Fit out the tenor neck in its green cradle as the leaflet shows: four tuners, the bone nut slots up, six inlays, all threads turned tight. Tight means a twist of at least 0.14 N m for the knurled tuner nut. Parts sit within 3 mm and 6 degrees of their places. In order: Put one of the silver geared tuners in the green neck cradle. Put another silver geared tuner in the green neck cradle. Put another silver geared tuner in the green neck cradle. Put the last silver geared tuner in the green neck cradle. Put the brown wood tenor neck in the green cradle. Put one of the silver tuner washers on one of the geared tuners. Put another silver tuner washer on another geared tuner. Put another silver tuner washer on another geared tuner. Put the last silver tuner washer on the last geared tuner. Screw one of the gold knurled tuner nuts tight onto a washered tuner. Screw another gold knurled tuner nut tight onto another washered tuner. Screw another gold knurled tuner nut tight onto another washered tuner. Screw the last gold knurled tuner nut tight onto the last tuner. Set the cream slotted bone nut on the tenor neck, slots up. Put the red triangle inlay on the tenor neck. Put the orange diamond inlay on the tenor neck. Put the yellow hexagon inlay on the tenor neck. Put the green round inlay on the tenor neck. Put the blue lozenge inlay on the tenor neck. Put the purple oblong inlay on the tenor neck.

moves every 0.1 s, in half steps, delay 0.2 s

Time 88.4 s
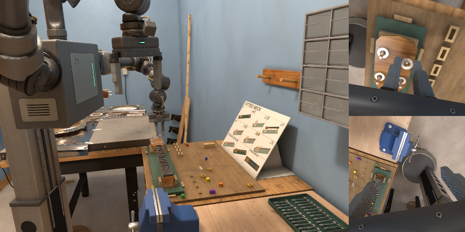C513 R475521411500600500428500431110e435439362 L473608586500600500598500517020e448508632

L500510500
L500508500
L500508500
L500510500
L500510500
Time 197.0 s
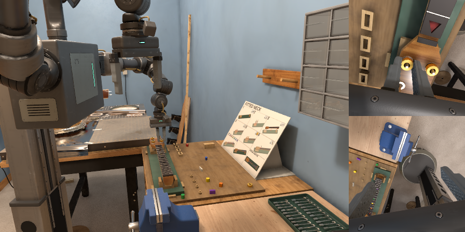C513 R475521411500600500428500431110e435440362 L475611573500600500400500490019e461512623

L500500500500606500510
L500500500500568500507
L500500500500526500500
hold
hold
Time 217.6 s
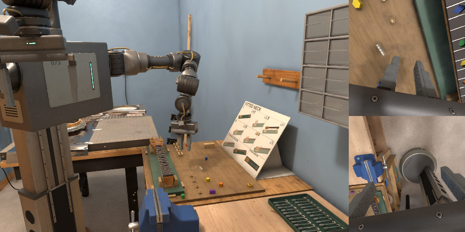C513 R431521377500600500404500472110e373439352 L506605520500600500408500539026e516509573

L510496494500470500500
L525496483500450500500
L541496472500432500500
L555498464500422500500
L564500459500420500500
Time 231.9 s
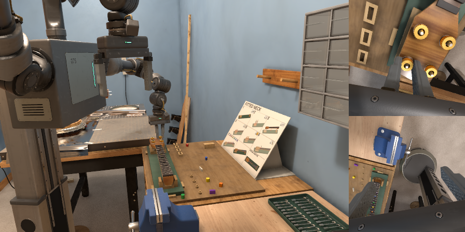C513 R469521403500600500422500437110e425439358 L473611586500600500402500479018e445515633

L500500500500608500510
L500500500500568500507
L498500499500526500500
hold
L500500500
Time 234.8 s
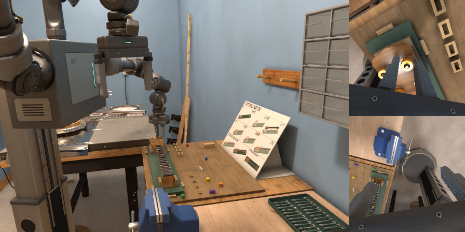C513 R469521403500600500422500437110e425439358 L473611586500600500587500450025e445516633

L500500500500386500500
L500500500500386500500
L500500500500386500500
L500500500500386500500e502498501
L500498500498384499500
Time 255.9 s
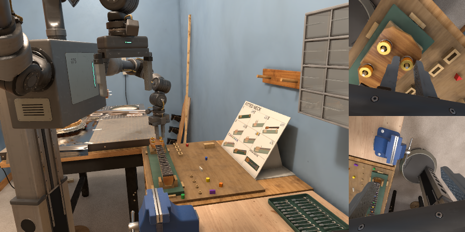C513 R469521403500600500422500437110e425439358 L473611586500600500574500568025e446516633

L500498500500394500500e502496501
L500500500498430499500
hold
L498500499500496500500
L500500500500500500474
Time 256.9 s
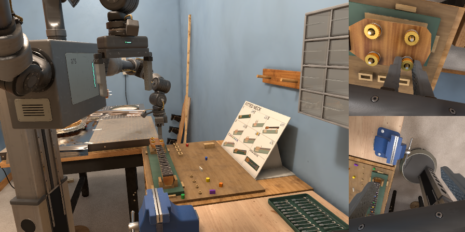C513 R469521403500600500422500437110e425439358 L473611586500600500489500599019e445516633

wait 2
L500500500500542500500
L500500500500582500500
L500500500500600500500
L500500500500602500500
L498500499502600501500e508496496
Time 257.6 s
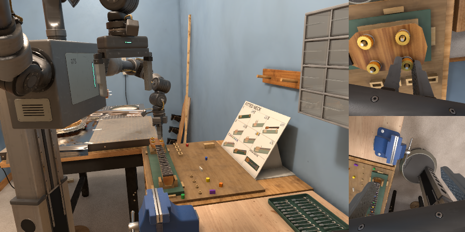C513 R469521403500600500422500437110e425439358 L473611586500600500527500596019e445516633

L498500499502602501500
L500500500500602500500
L500500500499600502500
L498500499500602500500
L498500499500602500500
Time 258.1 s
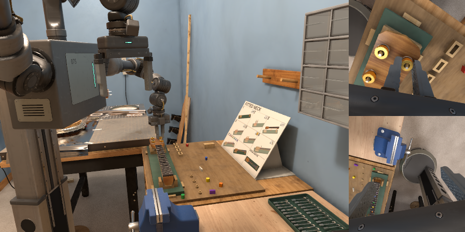C513 R469521403500600500422500437110e425440358 L473611586500600500593500537018e446515633

L498500499500600500500
L500500500499602502500
L498500499500600500500e503494499
L498500499500598500500
L498500499500584500500
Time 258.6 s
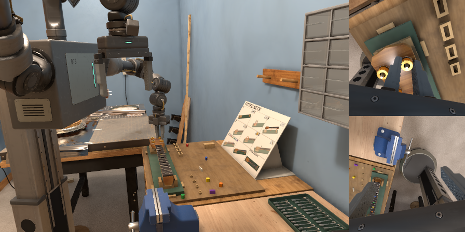C513 R469521403500600500422500437110e425439358 L473611586500600500585500448018e445516633

L500500500502566501500
L500500500500558500500
L500500500500554500500
L498500499500554500500
L498500499500554500500
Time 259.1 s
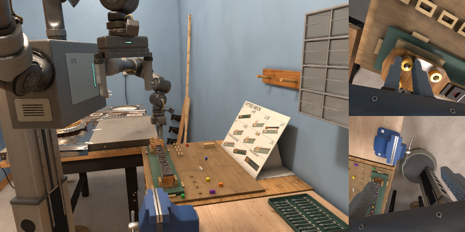C513 R469521403500600500422500437110e425439358 L473612586500600500534500406018e446515633

L498500499500556500500
L498500499500556500500
L498500499500556500500
L498500499500554500500
L500500500500554500500
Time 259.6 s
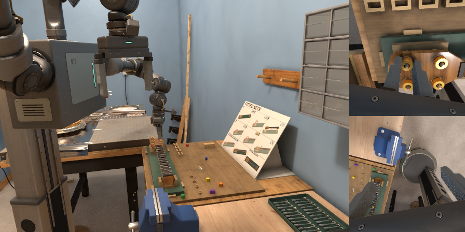C513 R469521403500600500422500437110e425439358 L473612586500600500484500401018e446516633

L500500500500556500500e503496499
L500500500500556500500
L500500500500554500500
L500500500500556500500
L500500500500554500500
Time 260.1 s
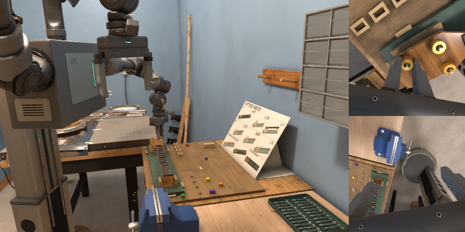C513 R469521403500600500422500437110e425439358 L473612586500600500443500418018e446515633

L500500500500500500500
hold
hold
hold
hold
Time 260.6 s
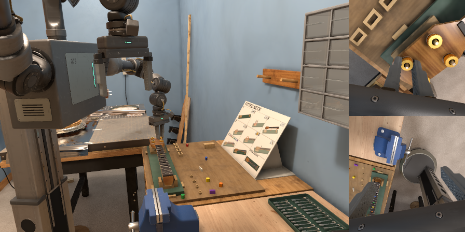C513 R469521403500600500422500437110e425439358 L473612586500600500427500431018e446515633

L500500500500500500500
L500500500500510500500
L500500500500522500500
L500500500500530500500
L500500500500530500500
L500500500500530500500
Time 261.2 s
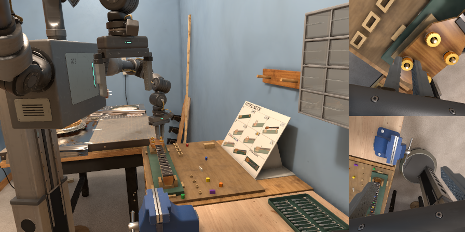C513 R469521403500600500422500437110e425439358 L473612586500600500421500438018e445516633

L500500500500530500500
L500500500500530500500
L500500500500530500500
L500500500500528500500
L500500500500528500500
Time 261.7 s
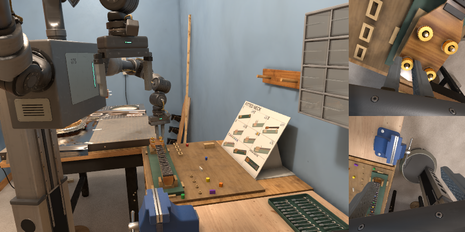C513 R469521403500600500422500437110e425439358 L473612586500600500408500462019e445516633

L500500500500528500500
L500500500500530500500
L498500499500530500500
L498500499500528500500
L498500499500518500500
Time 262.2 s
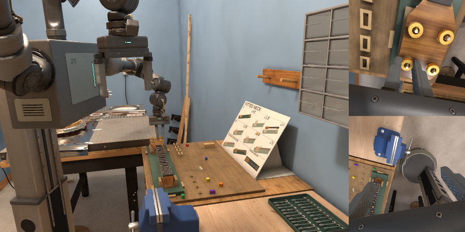C513 R469521403500600500422500437110e425439358 L473612586500600500401500486018e445516633

L498500499500508500510
L498500499500502500507
hold
hold
hold
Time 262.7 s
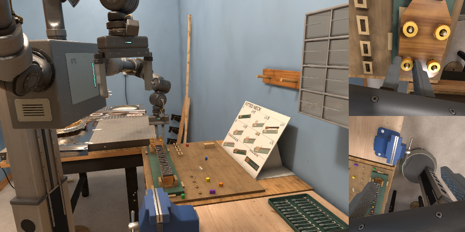C513 R469521403500600500422500437110e425439358 L473612586500600500400500497026e445516633

hold
L502478501
L503454497
L512434485500496500500
L523426468500494500491e535470487
L542436443500492500500e572466467
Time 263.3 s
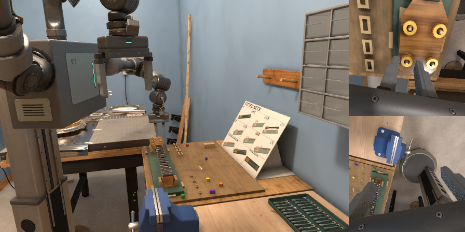C513 R469521404500600500422500437110e425439358 L473607586500600500400500497026e445514634

L559454422502492501500e603462446
Re503500499 L567480412501490503500e617460426
L570498409499490502500e611458413
L569510410500492500500e599476411
Re497500501 L567516412501492498500e586496410
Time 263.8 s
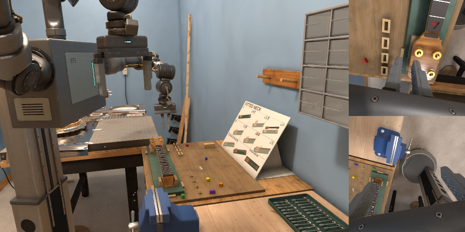C513 R469520403500600500422500437110e425439358 L485593570500600500401500490017e464505623

L565526411500492500500
L567532412498492499500
L566542414498492499500
L565546415501492498500
L560552418501492498500
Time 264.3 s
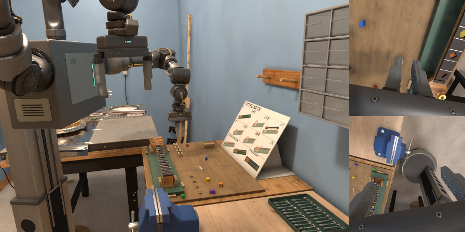C513 R469520403500600500422500437110e425439358 L501598549499600500401500483017e487505599

L557558421498492499500
L553566430498492499500
L545568442499492497500
L531562462501494498500
L515550482
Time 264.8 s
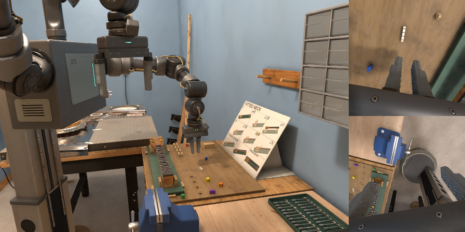C513 R469521403500600500422500437110e425439358 L519613525499600500403499475017e498515575

L506528496
hold
hold
L499500502500498500500
hold
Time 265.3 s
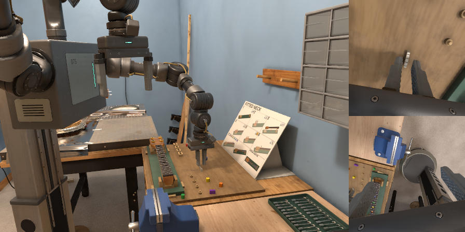C513 R469521403500600500422500437110e425440358 L523623519500600500404500472017e499523566

hold
hold
hold
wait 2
L499510502
L499520502
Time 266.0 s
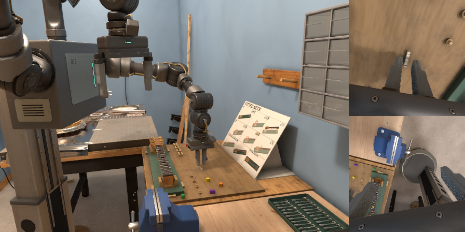C513 R469521403500600500422500437110e425440358 L523623520500600500404500471017e499523566

L497524501
L499520502
L499514502
hold
hold
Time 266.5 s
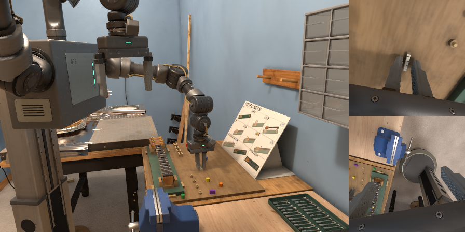C513 R469521403500600500422500437110e425440358 L523628520500600500404500471017e499526565

L498498499498500499483
hold
L500500500
hold
hold
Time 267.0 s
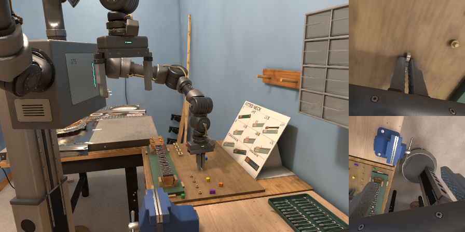C513 R469521403500600500422500437110e425440358 L523628520500600500404500471004e499526566

hold
L497476503500492500500
L488450508500480500500
L470434523500464500500
L449434541502452501500
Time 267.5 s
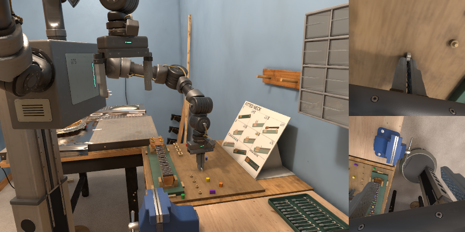C513 R469521403500600500422500437110e425440358 L523627520500600500405500469004e499525567

L434440552500446500500
L425450560500444500500e473472578
L420464562499444502500e471468572
L417472563501444503500e469470572
L417478563501442503500e466474569
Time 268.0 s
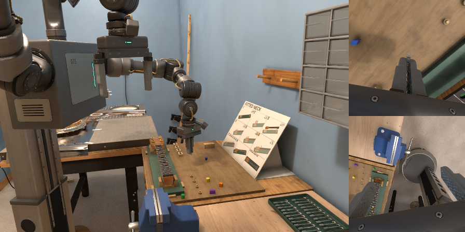C513 R469520403500600500422500437110e425439358 L509611531501600500426501433004e494517584

L416484565499442502500e461476565
L416488567499442502500e455480569
L416494565499440502500
L420498560499440502500
L429506553501442503500
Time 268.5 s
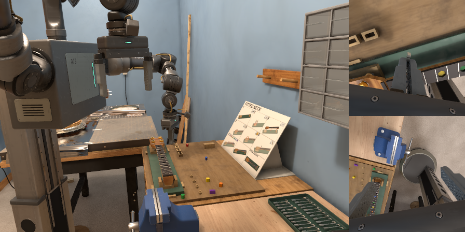C513 R469521403500600500422500437110e425439358 L490605546501600500465500406004e484510603

L452512538502452501500
L476516519500468500500
L492512505500484500500
hold
hold
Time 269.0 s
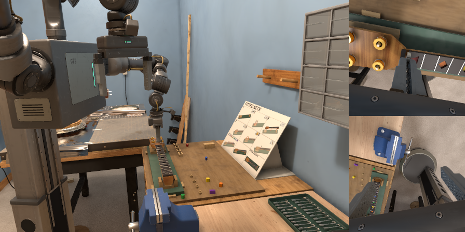C513 R469520404500600500422500437110e425439358 L472607559500600500515500401004e474513615

hold
hold
L499502502
L499506502
L497510501
L497512501
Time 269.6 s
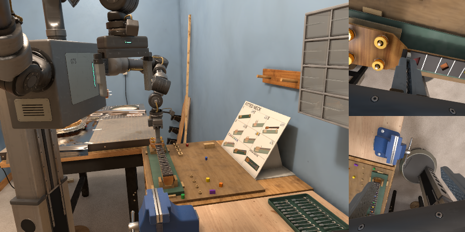C513 R469521403500600500422500437110e425439358 L472608560501600500517500402004e474513615

L500510500
L500506500
L501502498
L501500496
L500500496
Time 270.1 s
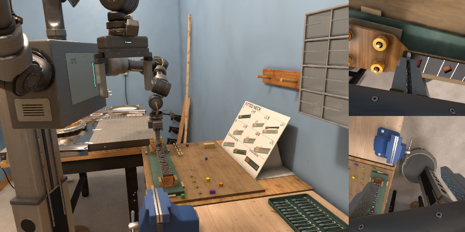C513 R469521403500600500422500437110e425439358 L472610560500600500517500402004e473515615

L499502497
L501504498
L500506500
L500506500
hold
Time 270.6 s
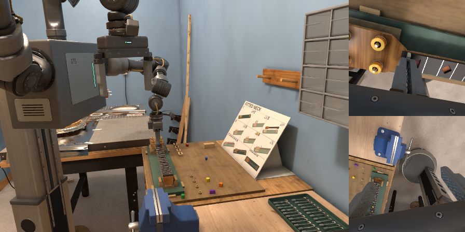C513 R469521403500600500422500437110e425439358 L472611559500600500517500402004e474516614

hold
hold
L499500502500500500510
hold
hold
hold
